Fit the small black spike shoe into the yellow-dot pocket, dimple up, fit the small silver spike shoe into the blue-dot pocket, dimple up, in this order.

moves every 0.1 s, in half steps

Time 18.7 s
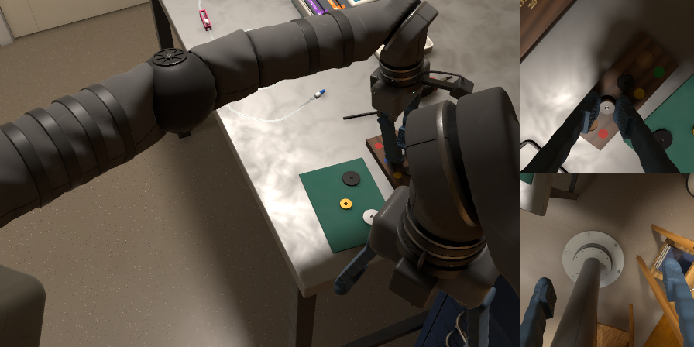C553 R533649314500600500580500440124e575601244 L553710415512599490438500421017e471638384

hold
hold
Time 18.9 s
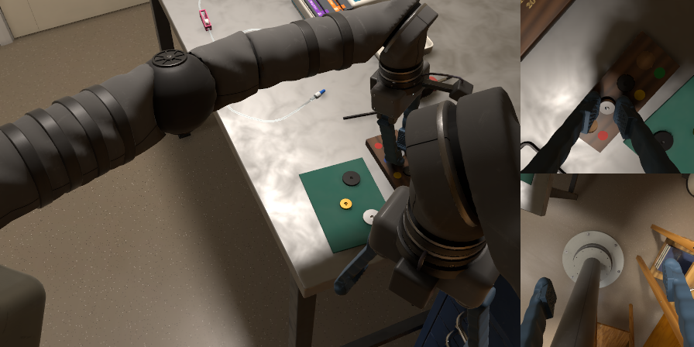C553 R533649314500600500580500440124e575601244 L553710415513599490438500421017e471639384

hold
hold
L500500500500500500510
L500500500500500500505
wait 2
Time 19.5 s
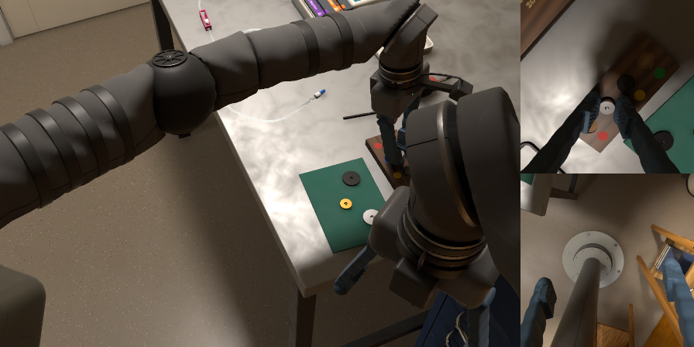C553 R533649314500600500580500440124e575601244 L553711415513599490438500421017e471639384

hold
hold
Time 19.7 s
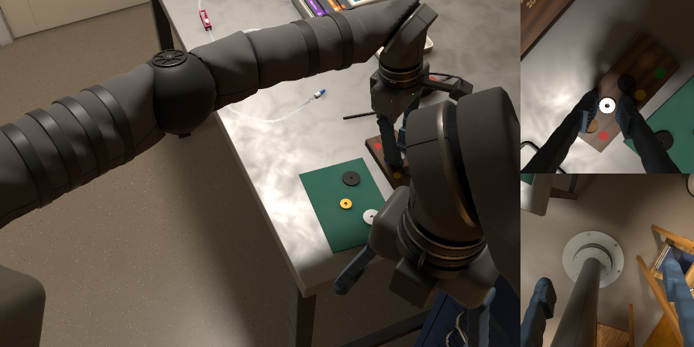C553 R533649314500600500580500440124e575601244 L553710415513599490438500421022e471639384

L500482500
L500448500
